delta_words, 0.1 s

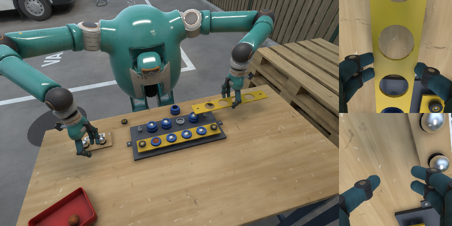R -329 567 407, 7 100 -4, 4 4 100, 42, tips 0 -30 145, 12 29 146, -12 29 147. L 248 556 635, 0 100 3, 24 2 -97, 52, tips 0 34 145, 12 -35 146, -12 -35 146. Base. Camera 1493, -4 70 71, 100 5 0

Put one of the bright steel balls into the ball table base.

R right 1 down 2 away 52 tipaway 1 ccw 10 tipleft 3 close 1t500500499i500500500m500500500 L up 1 tipaway 0 close 15t500473492i500523494m500524494 B500500500
